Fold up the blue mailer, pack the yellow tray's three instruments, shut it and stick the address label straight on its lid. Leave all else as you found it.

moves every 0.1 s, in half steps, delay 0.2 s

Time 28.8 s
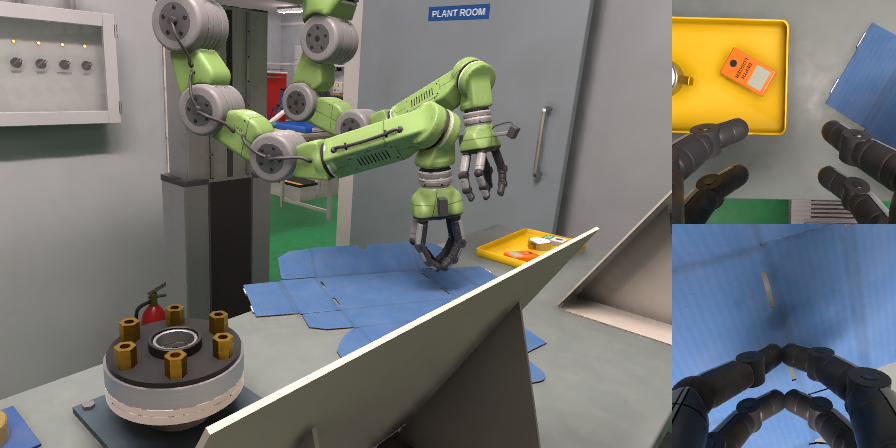C517 R550589488514599501599486505000t518493646i518506646m482506646r482493646e470546512 L582565541519597482432500427050t518533647i518468646m482466647r482534647e511538589

R502498442499552498500
R498498443499550498500
R492498445497546499500
R488500451497544499500
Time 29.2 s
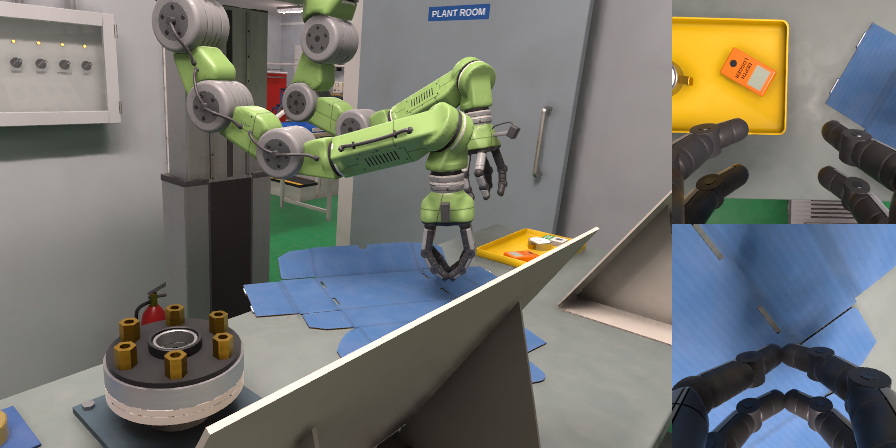C517 R552589476513599496594487469000t518493646i518506646m482506646r482493646e474543508 L582565541519597482432500427050t518533647i518468646m482466647r482534647e511538589

R486502456499540498500
R488502462500534500500
R491500476500522500500
hold
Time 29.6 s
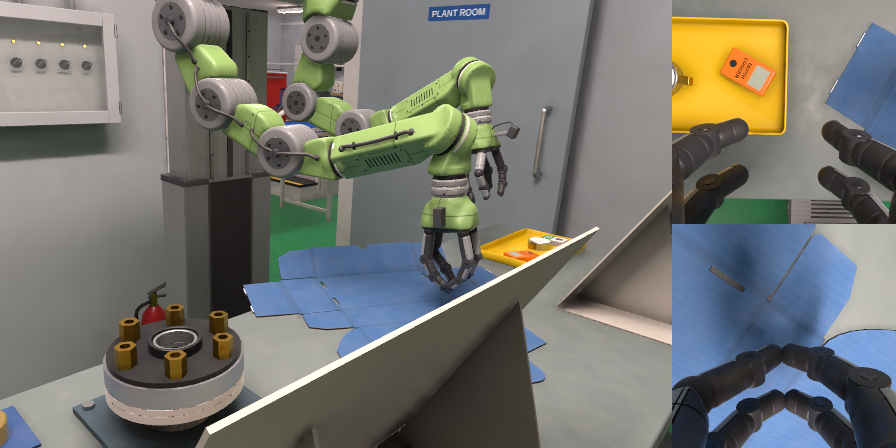C517 R550590465511599492579486441000t518493646i518506646m482506646r482493646e475542504 L582565541519597482432500427050t518533647i518468646m482466647r482534647e511538589

hold
hold
hold
R498476501
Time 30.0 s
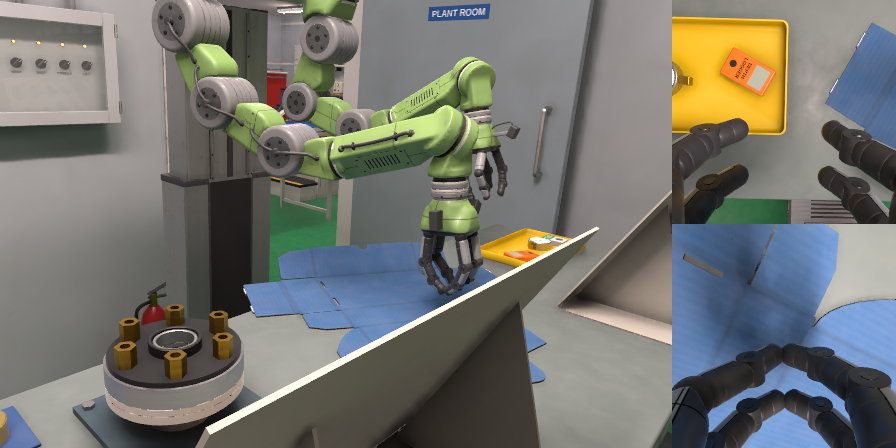C517 R550590462510599491573486433000t518493646i518506646m482506646r482493646e475541502 L582565541519597483432500427050t518533647i518468646m482466647r482534647e511538589

R496454501t500500499i500499499m500499499r500501499
R493436505t500496500i500505500m500504500r500496500
R485434512498494501500t500495501i500507501m500505501r500495501
R472444528494464507500t500492501i500510501m500509501r500491501
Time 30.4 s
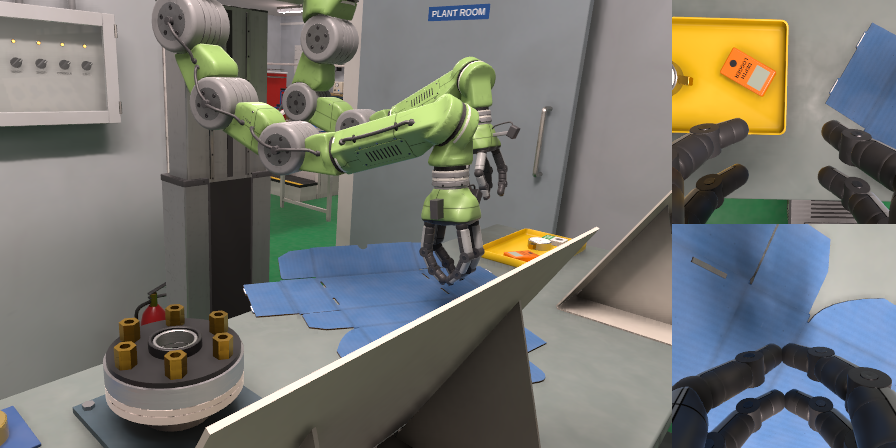C517 R549584462511599491573486434000t518492646i518506646m482507646r482493646e476540502 L582565541519597483432500427050t518533647i518468646m482466647r482534647e511538589

R458464543487430511500t500496500i500506500m500505501r500495501
R446480556484410514500t500494500i500507500m500507500r500493500
R438488564483404517500t500498500i500503500m500503500r500497500
R435492565481402518500t500495500i500505500m500505500r500495500
